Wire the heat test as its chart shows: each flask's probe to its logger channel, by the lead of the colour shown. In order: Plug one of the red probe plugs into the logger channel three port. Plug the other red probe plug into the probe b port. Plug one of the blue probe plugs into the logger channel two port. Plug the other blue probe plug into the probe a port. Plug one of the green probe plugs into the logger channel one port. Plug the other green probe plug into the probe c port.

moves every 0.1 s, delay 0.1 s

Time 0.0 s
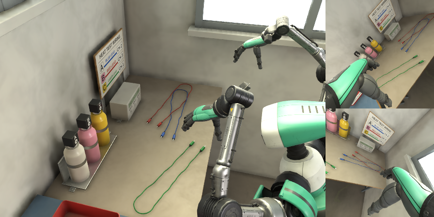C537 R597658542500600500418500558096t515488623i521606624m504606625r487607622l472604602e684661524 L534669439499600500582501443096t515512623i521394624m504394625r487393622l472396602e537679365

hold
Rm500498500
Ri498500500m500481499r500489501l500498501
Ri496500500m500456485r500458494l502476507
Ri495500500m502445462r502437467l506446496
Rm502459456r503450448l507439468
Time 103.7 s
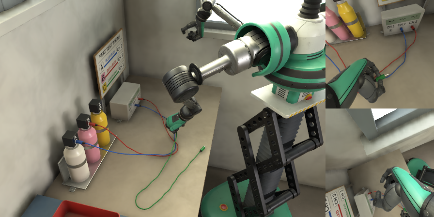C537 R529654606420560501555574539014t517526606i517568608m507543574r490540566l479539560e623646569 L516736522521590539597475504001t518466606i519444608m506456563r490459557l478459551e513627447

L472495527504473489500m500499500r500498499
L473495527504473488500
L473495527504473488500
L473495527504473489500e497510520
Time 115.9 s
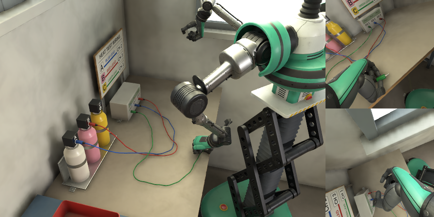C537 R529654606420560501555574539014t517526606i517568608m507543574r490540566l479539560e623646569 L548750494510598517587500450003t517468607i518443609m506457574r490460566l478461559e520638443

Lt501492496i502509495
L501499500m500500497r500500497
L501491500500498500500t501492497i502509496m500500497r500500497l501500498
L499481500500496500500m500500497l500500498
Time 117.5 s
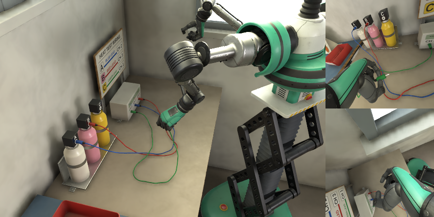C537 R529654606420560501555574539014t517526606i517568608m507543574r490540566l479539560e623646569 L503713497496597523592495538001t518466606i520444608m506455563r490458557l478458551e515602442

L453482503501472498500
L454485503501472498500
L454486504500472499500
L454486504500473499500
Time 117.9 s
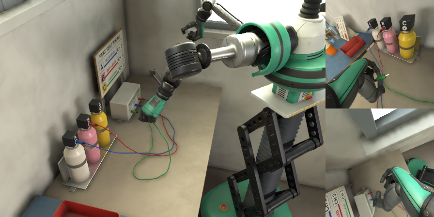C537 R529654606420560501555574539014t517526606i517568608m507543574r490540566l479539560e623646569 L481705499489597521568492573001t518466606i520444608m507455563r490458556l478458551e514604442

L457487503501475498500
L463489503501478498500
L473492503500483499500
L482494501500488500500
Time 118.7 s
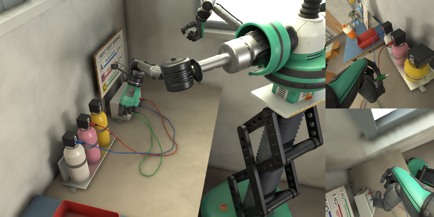C537 R528654606420560501555574539014t517526606i517568608m507543574r490540566l479539560e623646569 L457698501484598515526490596001t518466606i520444608m506455563r490458556l478458551e511619450

hold
L500500500500499500500
hold
L500499500500500500500
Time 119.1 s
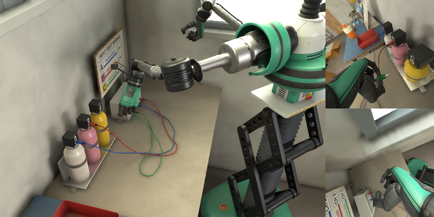C537 R529654606420560501555574539014t517526606i517568608m507543574r490540566l479539560e623646569 L457698501483598514526490596001t518466606i520444608m506455563r490458556l478458551e511619450

hold
hold
L487500504500498498500
L474501507499496497500
L468502509499496496500
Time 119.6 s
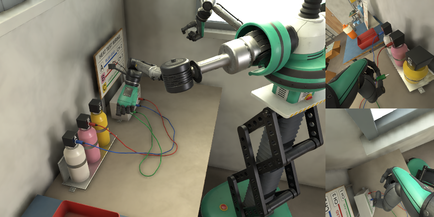C537 R529654606420560501555574539014t517526606i517568608m507543574r490540566l479539560e623646569 L453698502485598514524490597001t518466606i520444608m506455563r490458556l478458551e511620451

L468502508499497497500
L475501506500498499500
L484500504500499500500
L492499502
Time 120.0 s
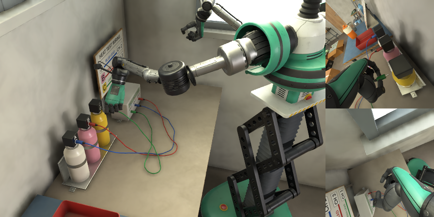C537 R528654606420560501555574539014t517526606i517568608m507543574r490540566l479539560e623646569 L441699505488599512519490598001t518466606i520444608m507455563r490458556l478458551e510630463

Lt502492496r500499500
hold
hold
hold
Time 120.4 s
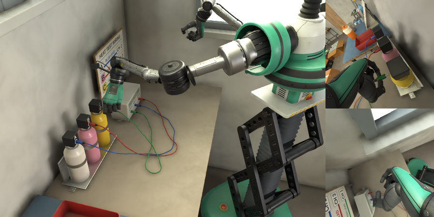C537 R529654606420560501555574539014t517526606i517568608m507543574r490540566l479539560e623646569 L440699505488599512519491598001t518466606i520444608m507455563r490457556l478458551e509631465

hold
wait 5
L499499500
L498499500
L497499500
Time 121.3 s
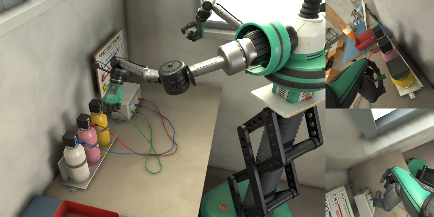C537 R529654606420560501555574539014t517526606i517568608m507543574r490540566l479539560e623646569 L440699505488599512519491598001t518466606i520444608m507455563r490457556l478458551e509631465

L496499501
L496499501
L496500501
L495500501
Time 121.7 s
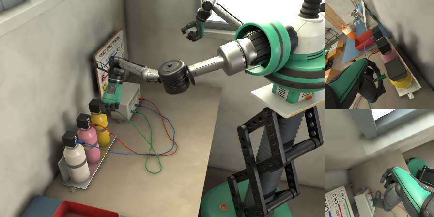C537 R529654606420560501555574539014t517526606i517568608m507543574r490540566l479539560e623646569 L438698505488599512519491598001t518466606i520444608m506455563r490457556l478458551e509631467

L495499501
hold
hold
hold
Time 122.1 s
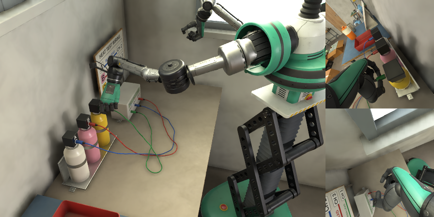C537 R529654606420560501555574539014t517526606i517568608m507543574r490540566l479539560e623646569 L437698506488599512519491598001t518466606i520444608m507455563r490457556l478458551e509632468

hold
L496500501t503487493i501513492m500500501
L493500502t504483490i502516489
L492500503i502517489
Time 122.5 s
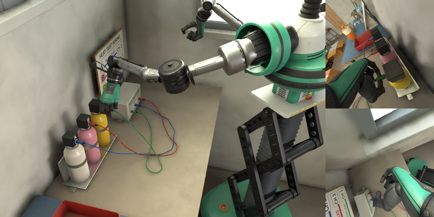C537 R529654606420560501555574539014t517526606i517568608m507543574r490540566l479539560e623646569 L437698506488599512519491598001t518465606i520444608m506455563r490457556l478458551e509632469

L492500503t504482490i503518489
L491500503m500500499
L491500504
L492500505
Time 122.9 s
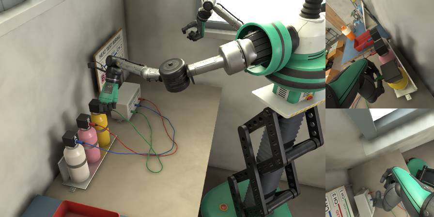C537 R529654606420560501555574539014t517526606i517568608m507543574r490540566l479539560e623646569 L435698506487599512519491598000t516465605i519444608m506455563r490457556l478458551e509633472

L493500505
Lt504483491i504518488
L494500505
hold
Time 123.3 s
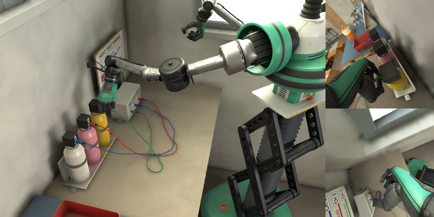C537 R529654605420560501555574539014t517526606i517568608m507543574r490540566l479539560e623646569 L434698507487599511519491598000t515464605i518444608m507455563r490457556l478458551e509633474

hold
hold
L498500502
L501500500e499495492
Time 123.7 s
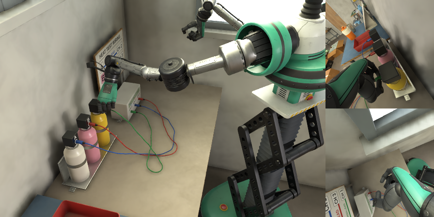C537 R529654605420560501555574539014t517526606i517568608m507543574r490540566l479539560e623646569 L434698507487599511519491598000t514464605i518443608m507455563r490457556l478458551e509633474

L502500500
L503500500
hold
hold
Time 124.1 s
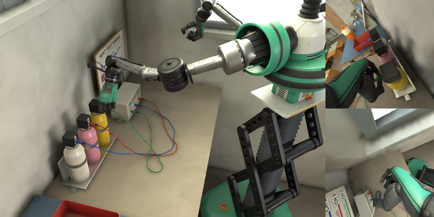C537 R528654606420560501555574539014t517526606i517568608m507543574r490540566l479539560e623646569 L435698506487598512519491598000t516464606i519444608m507455563r490457556l478458551e509631471

L501500501t502487492i503514491
L500500501t501495498i501505498
L500499501t500501500i500500501
Lt500501500i500499500
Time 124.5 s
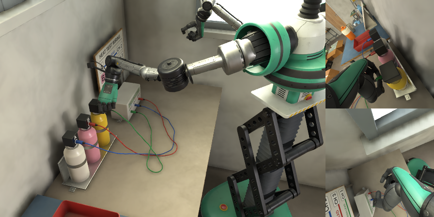C537 R528654606420560501555574539014t517526606i517568608m507543574r490540566l479539560e623646569 L435698506488599512519491598000t516465606i518444608m507455563r490457556l478458551e509632471

Lt500502500i500499499
L501499500t500503501i500498499
L503497499t500506500i499494499m500500502r500501501l500501501
L504495498t500510501i498487499m500501506r500502504l501502504
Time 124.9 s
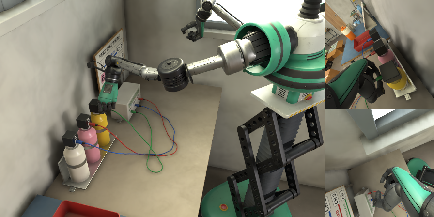C537 R528654606420560501555574539014t517526606i517568608m507543574r490540566l479539560e623646569 L435698507488599512519491598004t516467606i518441609m507455563r490457556l478458551e509632471

L508491497t500513501i498484499l500501503
L512487496t499512503i498485501m500500506r500501507l501502505
L519481493t500509501m500500506l500500503
L528478491r500500504l500500503
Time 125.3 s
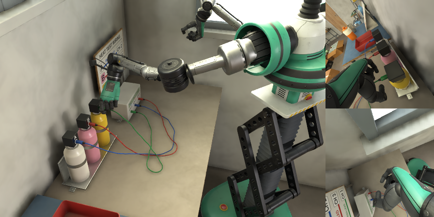C537 R529654606420560501555574539014t517526606i517568608m507543574r490540566l479539560e623646569 L438695506487598512519491598026t516481608i516424608m506456569r490459561l478460555e509629466

L538479488500500500500m500500503r500500502l500500502
L545483487r500500502
L548488487i500501500
L545492489l500500501
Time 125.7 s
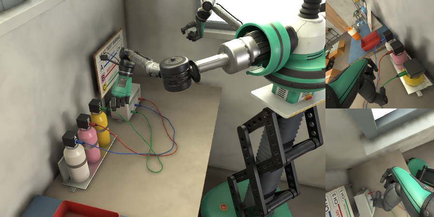C537 R528654606420560501555574539014t517526606i517568608m507543574r490540566l479539560e623646569 L453686501486598512519491598033t516486608i515420609m506456574r490460565l478460558e510618451

L537494491
L527496493
L514498496l501501501
hold
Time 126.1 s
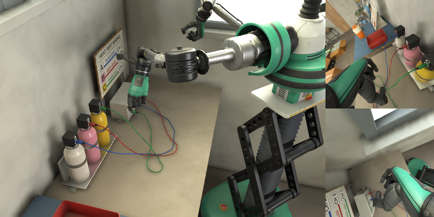C537 R529654606420560501555574539014t517526606i517568608m507543574r490540566l479539560e623646569 L469684497487598513519490598032t516486608i516421609m506456574r490459566l478460559e513606443

L500500500
hold
hold
hold
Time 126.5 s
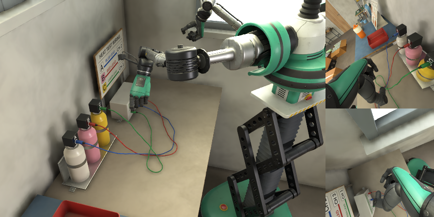C537 R528654606420560501555574539014t517526606i517568608m507543574r490540566l479539560e623646569 L470684496488598512519490598032t516486608i516421609m506456574r490459566l479461560e514605443

hold
hold
hold
hold
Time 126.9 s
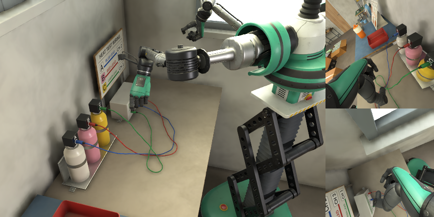C537 R529654606420560501555574539014t517526606i517568608m507543574r490540566l479539560e623646569 L470684496488598512519490598032t516486608i516421609m506456574r490459566l479461560e514605443

hold
hold
hold
hold
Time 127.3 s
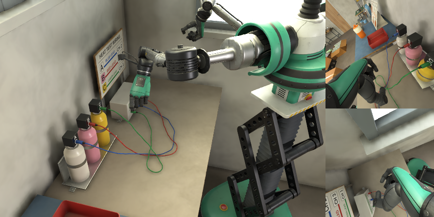C537 R529654606420560501555574539014t517526606i517568608m507543574r490540566l479539560e623646569 L470684496488598512519490598032t516486608i516421609m506456574r490459566l479461560e514605443

done
